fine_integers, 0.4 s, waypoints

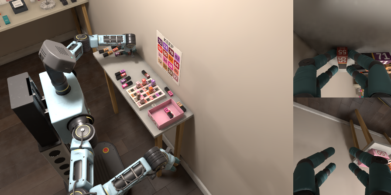R 374 -432 186, 41 22 -88, -48 88 0, 27, tips 19 -22 131, 19 21 131, -19 21 131, -19 -21 131. L 543 515 25, 6 54 -84, -99 12 0, 18, tips 19 17 131, 19 -17 131, -19 -16 131, -19 17 131. Base. Camera 123 -836 1228, 23 58 -78, 91 -42 -4
37352,-43178,18641,-6545,25838,1629,2680,1857,-2151,13109,1857,2149,13143,-1857,2150,13143,-1857,-2147,13144,54284,51503,2540,-17716,19885,5213,1806,1855,1726,13114,1857,-1700,13091,-1857,-1583,13093,-1857,1690,13071,0,0,0

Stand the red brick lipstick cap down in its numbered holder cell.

37359,-43171,18641,-6542,25837,1638,2689,1857,-2150,13072,1857,2140,13148,-1857,2140,13148,-1857,-2136,13149,54279,51456,5188,-17681,19839,5231,1443,1855,1609,13089,1857,-1523,13111,-1857,-1582,13096,-1857,1652,13073,-1,2,0
